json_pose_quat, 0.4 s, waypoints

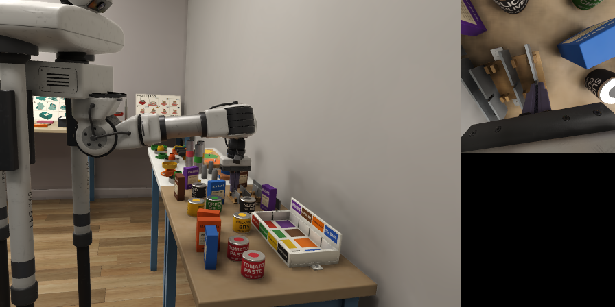R 581 437 40, 0 1 -100, -95 -32 -1, 3. Base. Camera 621 -958 452, -4 98 -20, 100 6 6
{"arm": {"position": [0.581, 0.437, 0.040], "rotation": [0.006, -0.813, 0.583, 0.003], "gripper": 0.003}, "base": [0.000, 0.000, 0.000]}

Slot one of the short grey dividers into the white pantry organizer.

{"arm": {"position": [0.584, 0.428, 0.078], "rotation": [-0.003, -0.847, 0.531, 0.001], "gripper": 0.000}}
